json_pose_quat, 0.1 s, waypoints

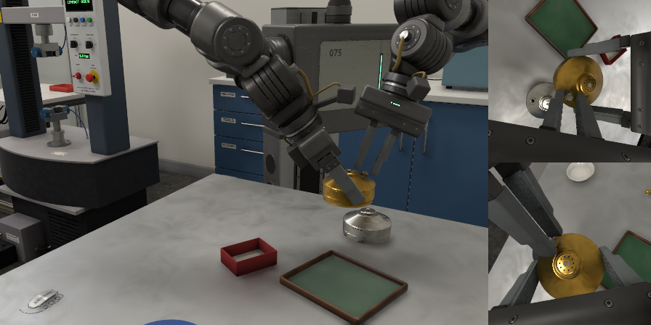R 502 -281 112, 25 56 -79, 91 -41 0, 84. L 500 -246 141, 0 -43 -90, -66 -68 32, 18. Base. Camera 1075 -723 374, -87 39 -30, 41 91 -1
{"right": {"position": [0.502, -0.281, 0.112], "rotation": [0.177, -0.794, -0.513, -0.273], "gripper": 0.084}, "left": {"position": [0.500, -0.246, 0.141], "rotation": [0.205, 0.912, -0.347, 0.076], "gripper": 0.018}, "base": [0.000, 0.000, 0.000]}

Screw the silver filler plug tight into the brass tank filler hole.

{"right": {"position": [0.502, -0.280, 0.112], "rotation": [0.178, -0.794, -0.513, -0.273], "gripper": 0.074}, "left": {"position": [0.501, -0.246, 0.140], "rotation": [0.203, 0.911, -0.351, 0.075], "gripper": 0.013}}
